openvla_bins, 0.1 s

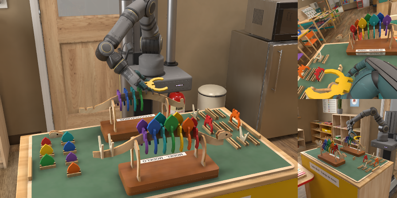R -2 -56 1279, 71 36 60, 25 67 -70, 27, tips 13 12 105, 12 67 106, 5 37 55. Base. Camera 653, 0 -92 -39

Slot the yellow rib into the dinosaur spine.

128 127 127 123 121 136 39 128 128 128 128 128 128 128 128 128 128 128 128
